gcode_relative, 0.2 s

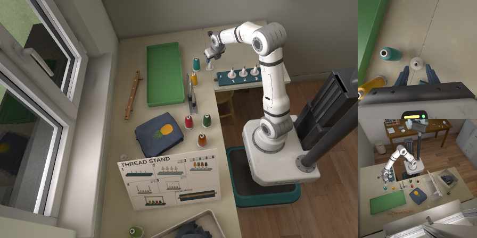R 284 -516 886, 13 -31 -94, -92 -39 0, 44. Base. Camera 440 497 1907, 6 -52 -85, -99 7 -11

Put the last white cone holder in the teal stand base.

G91 G1 X3.1 Y-1.3 Z-3.1 A0.2 B0.0 C0.4 S43.5
